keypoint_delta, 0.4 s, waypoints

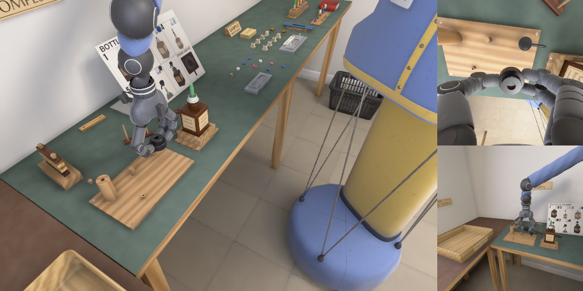R -194 540 571, -1 100 0, 48 0 88, 37, tips 0 -30 158, 15 29 160, -15 30 160. Base. Camera 651, -2 69 72, 100 3 0

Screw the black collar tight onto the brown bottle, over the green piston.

R553399590519500510485500491t500511496i500491497m500491496 B500500500
